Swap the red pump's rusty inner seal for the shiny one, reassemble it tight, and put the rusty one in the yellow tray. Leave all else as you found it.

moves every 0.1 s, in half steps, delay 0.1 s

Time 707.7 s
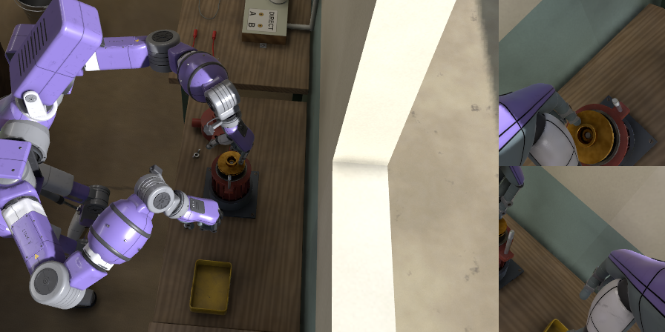C557 R487851431500600500599500510028t515517624i515576625m506543574r490540566e410830382 L500859488461592510411460523058t515505624i514406627m506456574r490460566e457826551

L431512481501500502500i502489495e501506517
L428510516i503490495e498514548
L449512551e495516565
L477512575i501501499e490514574
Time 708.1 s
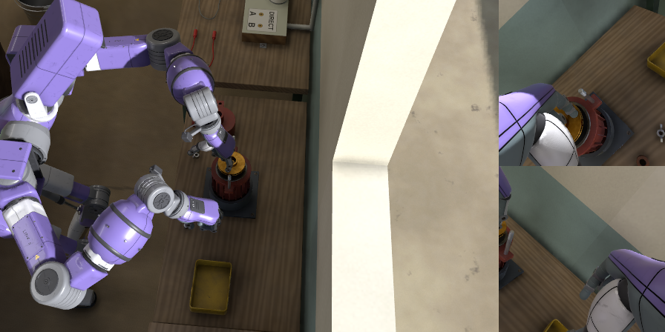C557 R487851431500600500599500510028t515517624i515576625m506543574r490540566e410831382 L487860485463592510411462523065t515505624i516393622m506456574r490460566e457826553

L521512575i499503501
L555510559i498502501
L571510520i498499501
L573510480i497497501
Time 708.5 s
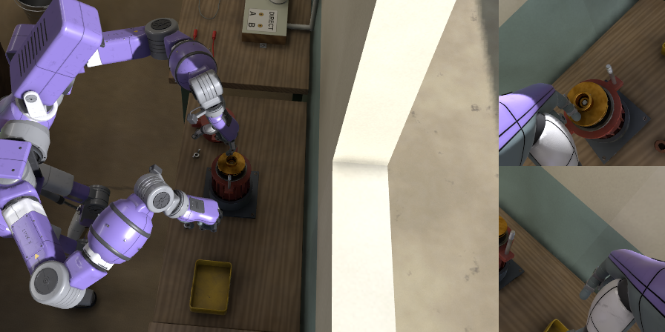C557 R487851432500600500599500510028t515517624i515576625m506543574r490540566e410830382 L492860498461592509411460523061t515505624i518402624m506456574r490460566e455828564

L550510446
L517510430i497493499
L476512434i498490498
L446510452i500488498
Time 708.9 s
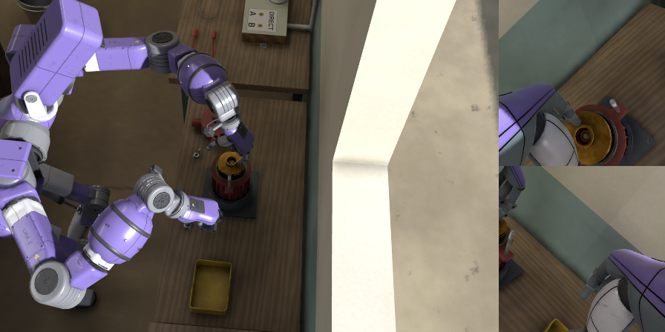C557 R487851432500600500599500510028t515517624i515576625m506543574r490540566e410830382 L500860487461591510411460523057t515505624i513408626m506456574r490460566e457826550

L429510487i502488498e501508523
L430512523e498508556
L454512557i505497499
L487512578i502504501
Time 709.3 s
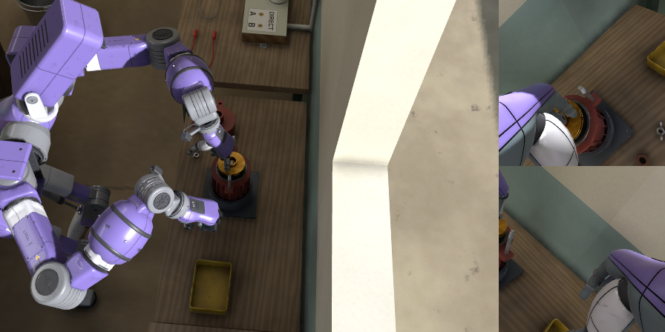C557 R487851431500600500599500510028t515517624i515576625m506543574r490540566e411831382 L486860486463592510411462523065t515505624i515392623m506456574r490460566e457827554

L528514573i499505501
L560514551i499503501
L572512509i498500500
L569512473i497498500
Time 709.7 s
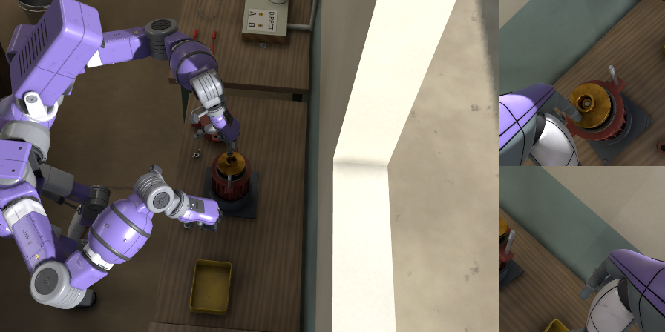C557 R487851432500600500599500510028t515517624i515576625m506543574r490540566e410831382 L493860498462592509411461524060t515505624i518403626m506456574r490460566e455828564

L543512442i497495499
L509512428i497491498
L470512441i499489497
L445506462500498500500i500486496e501500498
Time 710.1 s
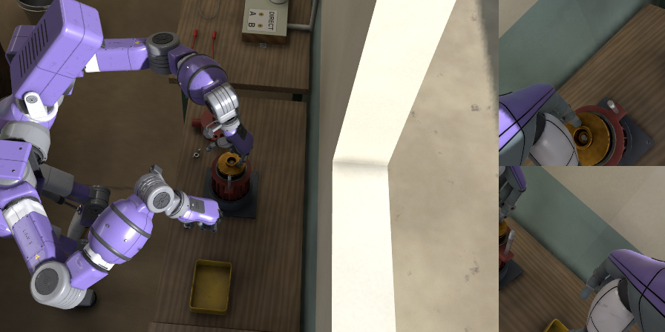C557 R487851432500600500599500510028t515517624i515576625m506543574r490540566e411831382 L499860486461592510411460523057t515505624i513409627m506456574r490460566e457826549

L456486480500494494500i502487496
L483466493498488485500
L508476507497482476500i502502501
L523506515496480472500i501506502
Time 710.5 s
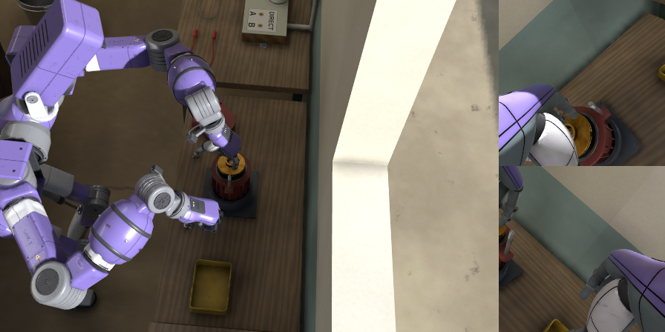C557 R487851431500600500599500510028t515517624i515576625m506543574r490540566e410831382 L493856483469595507407468517064t515505624i514395623m506456574r490460566e457824550

L530524517497478470500
L533526516499478470500
L531526516498478472500
L531524516498478472500
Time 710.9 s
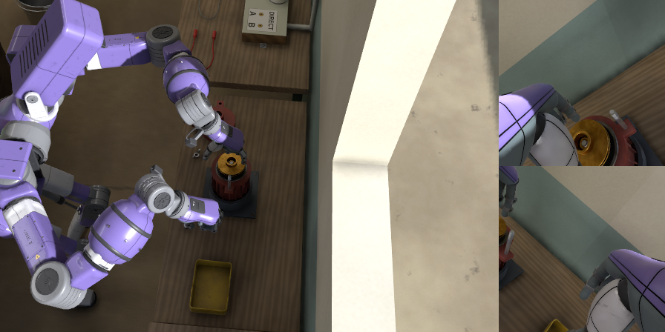C557 R487851432500600500599500510028t515517624i515576625m506543574r490540566e410831382 L500861486490599502401489502061t515505624i515401625m506456574r490460566e457826555

L518516510499488483500
L505506504500496494500
hold
hold
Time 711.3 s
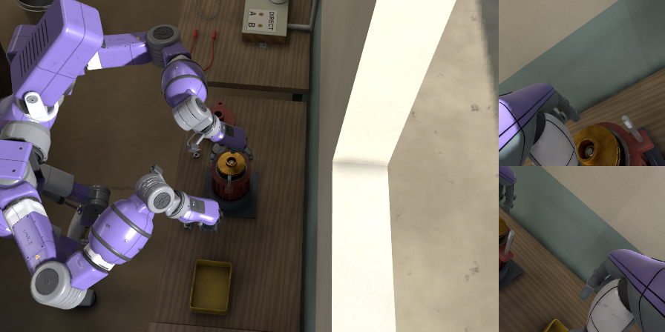C557 R487851432500600500599500510028t515517624i515576625m506543574r490540566e410831382 L504863488500600500400500494061t515505624i515401625m506456574r490460566e456829558

L500516500t500497500i500505500
L502530501t500491500i500510500
L502524501t500488500i500513500
Lt500490500i500507500
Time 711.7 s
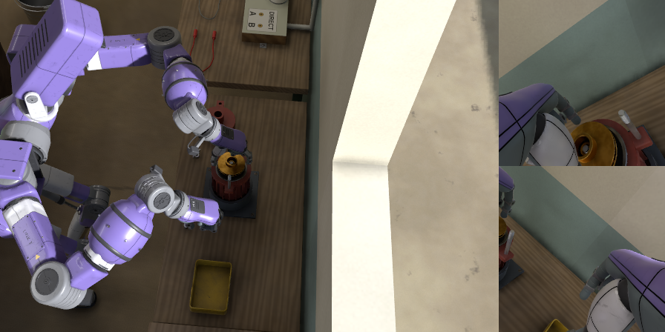C557 R487851432500600500599500510028t515517624i515576625m506543574r490540566e410831382 L504867488500600500400500493051t515499624i515409625m506456574r490460566e456830558

Lt500499500
Lt500488501i501513501m500500498r500500499
L500500500t501476499i502525498m500500497r500500497
Lt502467497i503533496m500500497
Lm500500497r500500497
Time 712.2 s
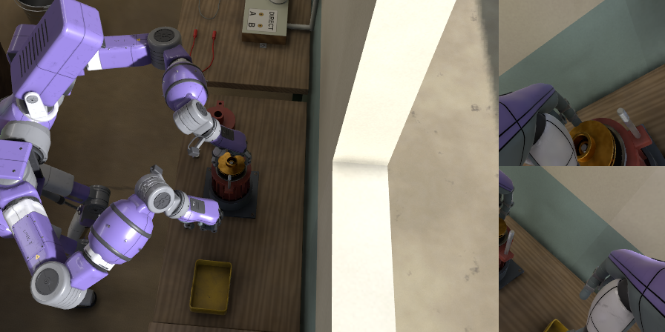C557 R487851432500600500599500510028t515517624i515576625m506543574r490540566e410831382 L504867488500600500400500493047t516496625i515412625m506456572r490460564e456831558

Lt501467496m500500497r500500497
Li502532495m500500497
L498500499498502499500m500500497r500500497
L500500500498512499500e498496514
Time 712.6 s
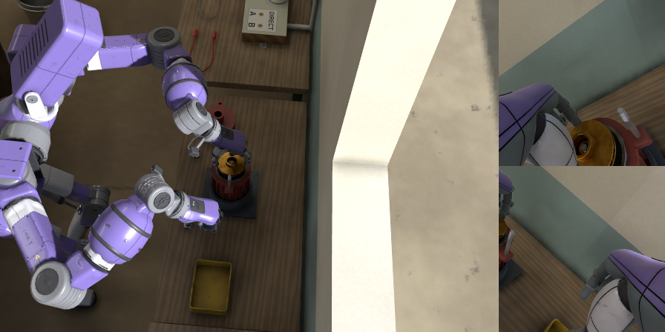C557 R487851432500600500599500510028t515517624i515576625m506543574r490540566e410831382 L504867488500600500400500494046t516496625i515412625m506456568r490460561e456831558

L500500500500524500500i503533495m500500497r500499497
L500500500500530500500
L500500500500530500500t500468496m500500497r500499498
L500500500500530500500
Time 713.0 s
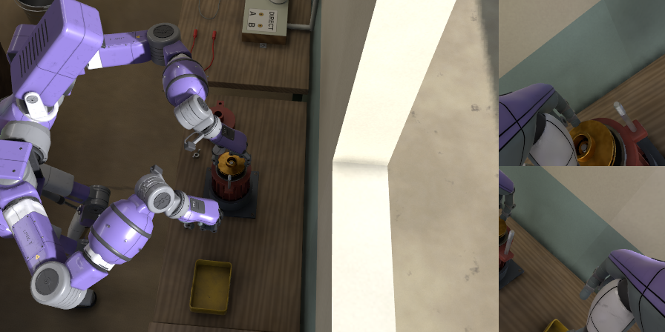C557 R487851432500600500599500510028t515517624i515576625m506543574r490540566e410831382 L504867488500600500401500511046t517496625i513413625m506456565r490459558e456831562

L500500500500530500500
L500500500500532500500t497468496m500499499r500499499
L500500500500530500500
L500500500500530500500
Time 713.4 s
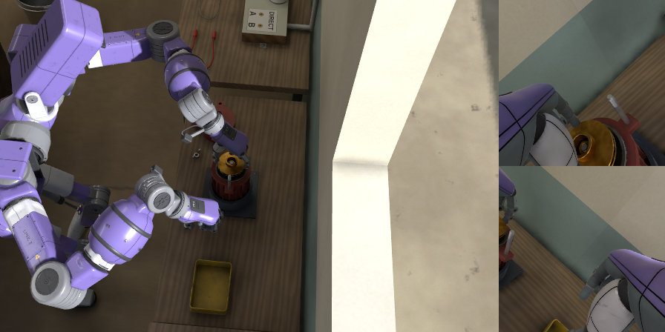C557 R487851432500600500599500510028t515517624i515576625m506543574r490540566e410831382 L504867488500600500405500532047t518496625i513413625m506456563r490458556e455832566

L500500500498530499500t494468496i505533495r500499499e495500517
L500500500498532499500
L500500500500530500500
L499500498500520500500t488468496
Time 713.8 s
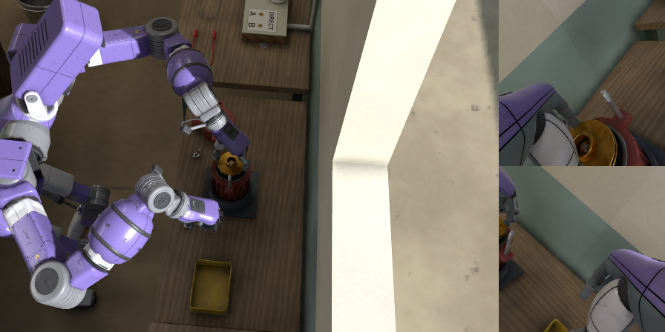C557 R487851432500600500599500510028t515517624i515576625m506543574r490540566e410830382 L504868488500600500414500551047t523496625i512413625m506455563r490457555e454833569

Lt484468495i506533495
hold
L503500505500504500500
Lt486470496i506532496
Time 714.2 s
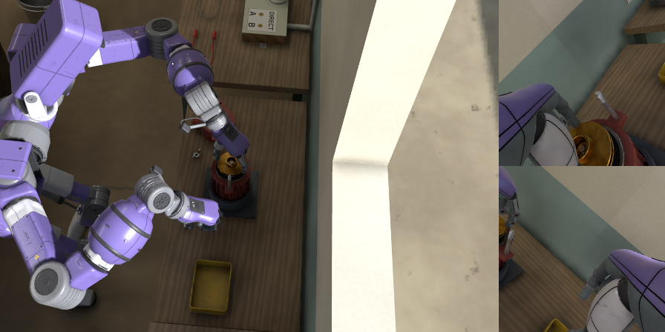C557 R487851431500600500599500510028t515517624i515576625m506543574r490540566e410830382 L503867487500600500416500555046t521495624i513413625m506455563r490457555e454833569

Lt485471496i506530496
Lt492478498i504523498
Lt496493500i500508500
L503498505t500501500i498500500
Li498499500
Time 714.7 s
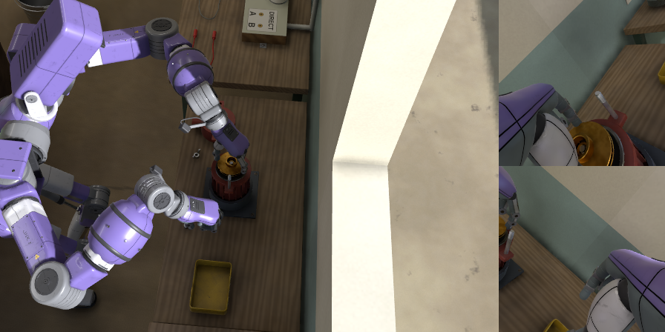C557 R487851431500600500599500510028t515517624i515576625m506543574r490540566e410830382 L503867487500600500417500555047t521496624i515413625m506455563r490457555e454833569

Lt499502500i499498500
Lt499502500i500498500
Lt498505500i500495500m500500502r500501502
Lt496506500i501494500m500501506r500501505
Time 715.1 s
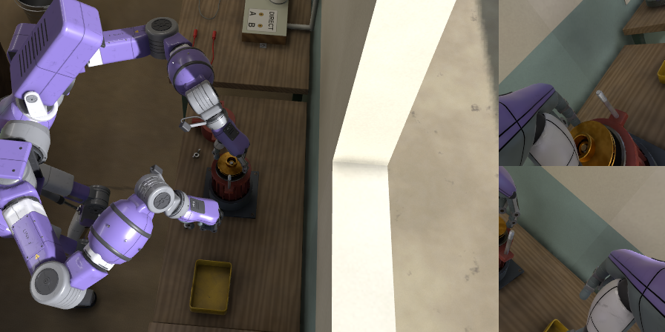C557 R487851432500600500599500510028t515517624i515576625m506543574r490540566e410830382 L504867488500600500417500556051t521499624i513410625m506455563r490457555e454833570

L500498500t495503500m500500506r500502507
L500484500i501498500m500500506r500502507
L500468500i501500500m500500505r500501505
L500452500t499499500m500501504
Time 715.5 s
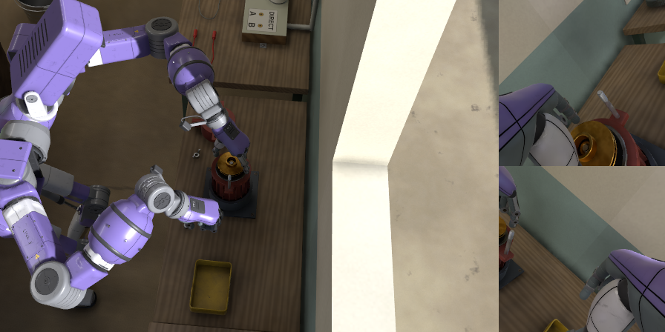C557 R487851432500600500599500510028t515517624i515576625m506543574r490540566e410830382 L504866488500600500417500556058t517503624i514404625m506456569r490459562e454833569

L500446500t499499500m500501503r500500502
L500462500
L500488500m500500501
hold
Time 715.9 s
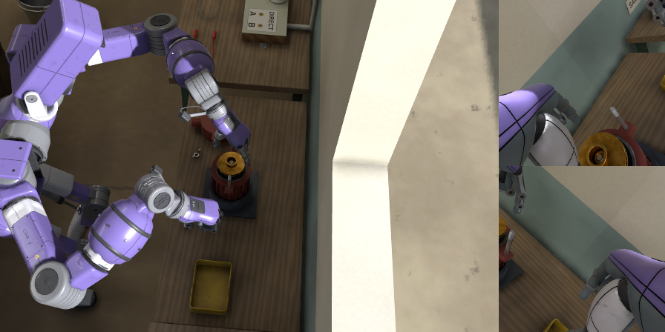C557 R487851431500600500599500510028t515517624i515576625m506543574r490540566e410830382 L504856488500600500417500556056t515502624i515404625m506457574r490460566e454828568

hold
R502500521502502501500t500497500i500503500 L499478504t500494500i500506500
R503500547504502499500 L498458512t500489500i500512500
R503498574507504498500 L495460538496494501500t500488500i500513500e488480532
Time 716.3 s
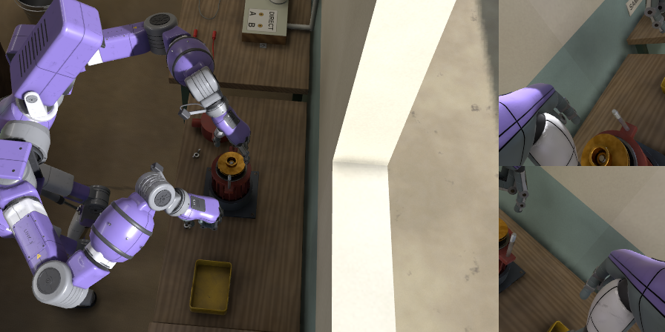C557 R487851435500600501600500509029t515516624i515578625m506543574r490540566e411830383 L504853488500600500417500556052t515499624i515408625m506457574r490460566e454827568

R504498589511504499500 L492476562493488502500t500489500i500506500
R505498600511504499500 L492490583489484503500i501507500m500500499r500500499
R505500602511506499500 L491500593486480504500t499500500i500502500m500499500r500500501
R505500602511506499500 L488502603486478504500t500501500i500502500r500500501
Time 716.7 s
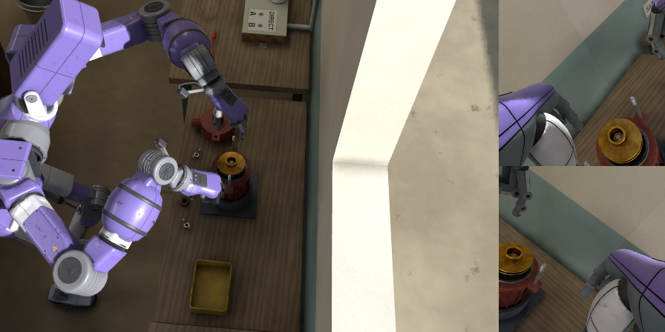C557 R488851454501600508600499506032t515515624i515579625m506543574r490540566e421831390 L502849502499600493412502548034t515487624i515419625m506457574r490460566e450826579

R505498602511506499500e555492554 L487502607486478504500t501488499i501512499m500500499r500500499e444512588
R504498604511506499500e553488560 L486502609486480504500t500499500i500501500m500501500r500500499
R505498600511504499500 L487502605486480504500t500495500i500504500
R505498600511504499500 L487502605486480504500t499504500i499494500m500500501r500500501
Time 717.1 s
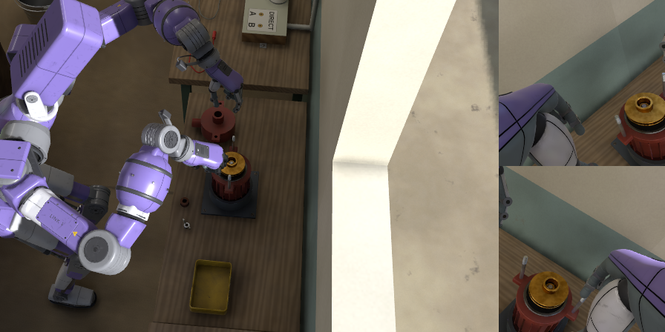C557 R489850477502599516600498502032t515515624i515579625m506543574r490540566e433830402 L499849525498598482406504533027t515483624i516425625m506457574r490460565e438829598

R505500600511506499500 L487502605488480505500
R505498602511506499500 L488502601486478504500t500503500
R503500601511506499500e534496573 L488506595486478504500
R503500599511506497500e529492576 L489520584487480502500
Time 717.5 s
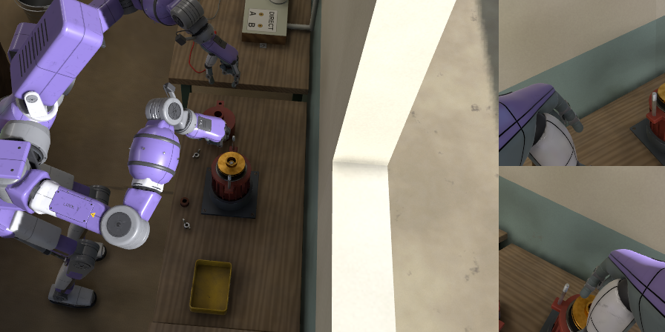C557 R490850499503597523600498497032t515515624i515579625m506543574r490540566e443830418 L496849547499596472402504517032t515485624i515421625m506457574r490460566e423832611

R505502600513506498500 L489538576489482503500
R505518593513504498500 L493562558493490502500
R504540589511504497500 L496586543
R503566568507504498500 L499600525
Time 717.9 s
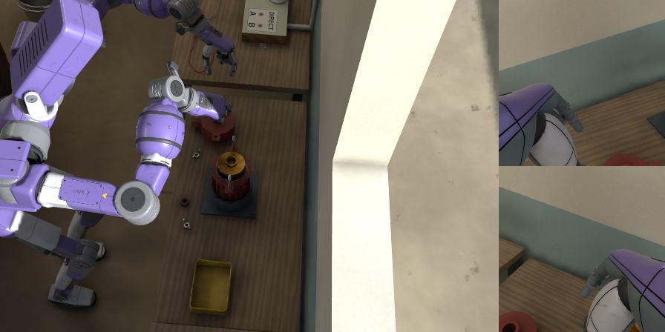C557 R491853521505595532600497493032t515515624i515579625m506543574r490540566e448830434 L494860561501594465400504506032t515486624i515421625m506457574r490460566e409834619

R502586542e503542526 L499600510
R502598521e498550512 L499592502
R502598507e494552498 L500576500
R499588502e493548496 L500556500
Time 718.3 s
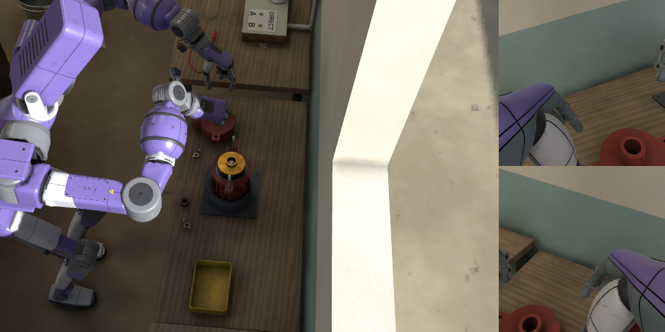C557 R492871529506594533600497492032t515515624i515579625m506543574r490540566e449839441 L494880564501594465400503507032t515486624i515420625m506456574r490460566e404837620

R500572500e493538496 L500536500
R501554498 L500518500
R501536498
R500518500
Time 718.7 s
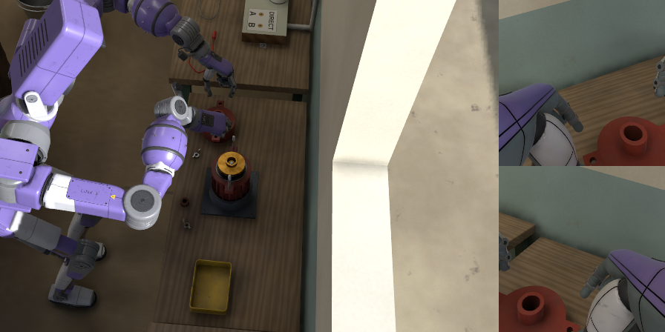C557 R492885529506594534600497492032t515515624i515579625m506543574r490540566e448848441 L494887564501594465400504507032t515486624i515420625m506456574r490460566e404839620

R500504500
hold
hold
R500528500t500504500i500498500 L500528500t500496500i500502500
R498554499502502501500t500509500i500492500 L500554500t500491500i500508500
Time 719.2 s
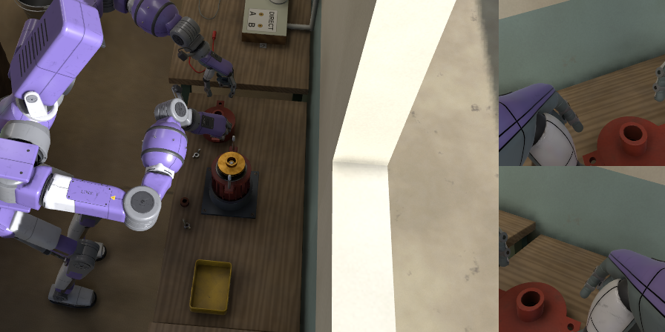C557 R492887529506594534600496492032t515515624i515579625m506543574r490540566e448849441 L494887564501594465400504507032t515486624i515420625m506456574r490460566e404839620

R498554499t500513500i500489500 L502556501t500487500i500512500
R500536500500500500500t500512500i500489500e498512501 L502536501t500489500i500511500
R500522500t500511500i500489500 L500520500502500501500t500490500i501511500
R500510500t500509500i500489500 L498510499t500493500i501509500
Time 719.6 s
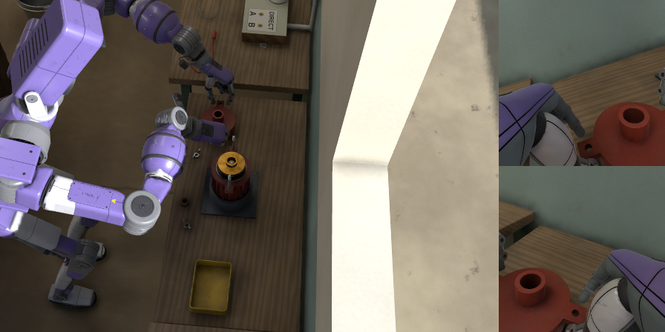C557 R491897529506594534600497491015t515526625i516569625m506543574r490540566e446854441 L494897564501594465400504507015t515474624i515431625m506457574r490460566e405841620

Rt500506498i500494498m500500499r500500499 L500504500t500493498i501507498m500500499r500500499
Rt502519493i503482493m500500497r500500497 Lt502480493i503518493m500500497r500500497
Rt503531485i505471485 Lt503469486i505530486
Rt503532485i505470486m500500497r500500497 Lt503468485i505530485m500500497r500500497
